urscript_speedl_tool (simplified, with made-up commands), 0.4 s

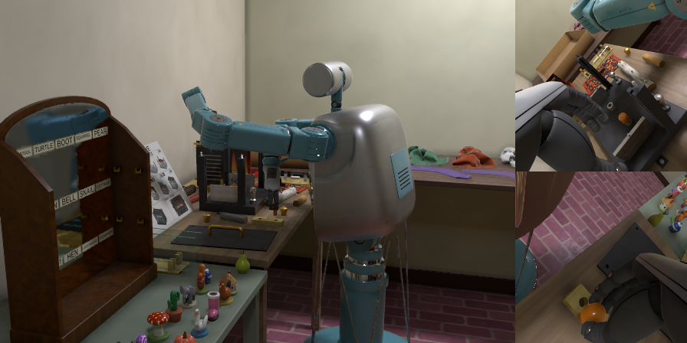R 63 570 2012, 5 95 30, -15 30 -94, 19, tips 15 29 124, 24 64 126, 6 63 126. L -156 392 2113, 0 100 -1, -49 0 -87, 52, tips 15 -14 124, 24 -80 125, 7 -80 125. Base. Camera 644, 0 22 98, 100 0 0

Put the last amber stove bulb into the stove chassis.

right: speedl(in_tool([-0.044, -0.162, 0.037, -0.01, -0.33, -1.01]), a=5)
right: rq_move(244)
right: set_thumb([0.000, 0.000, 0.000])
right: set_index([0.000, 0.000, 0.000])
right: set_middle([0.000, 0.000, 0.000])
left: speedl(in_tool([0.000, 0.000, 0.000, 0.00, 0.00, 0.00]), a=5)
left: rq_move(117)
left: set_thumb([0.000, 0.000, 0.000])
left: set_index([0.000, 0.000, 0.000])
left: set_middle([0.000, 0.000, 0.000])
set_base([0.000, 0.000, 0.000])
